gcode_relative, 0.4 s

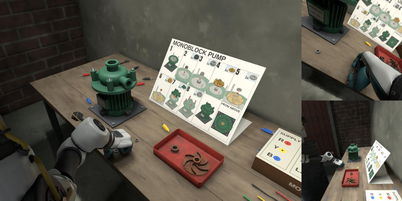R 238 -376 -1, 14 11 -98, 63 -78 0, 12, tips 17 27 107, 18 66 108, 6 43 74, -10 40 66, -21 40 59. Base. Camera -315 -439 592, 82 -9 -57, -12 -99 -1

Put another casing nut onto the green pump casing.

G91 G1 X-0.5 Y0.3 Z-3.2 A0.0 B0.0 C0.0 S5.4
M100 (thumb) 0.1 5.2 -0.3
M100 (index) 0.1 -4.3 0.0
